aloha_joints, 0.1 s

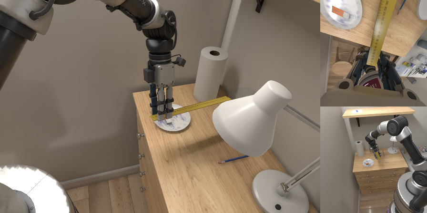R joints 7 41 89 -15 63 36, 501 -117 199, -23 -20 -95, -54 -79 29, 33. Torso joints 119. Camera 63 -335 690, 64 33 -70, 49 -87 4
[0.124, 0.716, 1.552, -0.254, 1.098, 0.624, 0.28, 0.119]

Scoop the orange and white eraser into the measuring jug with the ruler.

[0.076, 0.673, 1.634, -0.121, 1.068, 0.638, 0.00, 0.119]
